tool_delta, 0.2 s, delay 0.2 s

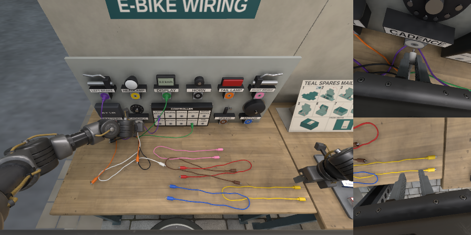R 490 641 198, -1 99 10, 99 0 10, 28. L -217 739 519, 3 80 60, 100 -4 0, 14. Base. Head 0 52. Camera 1596, 0 78 62, 100 0 0

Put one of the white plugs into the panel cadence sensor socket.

R500500500 L514499507500500500487
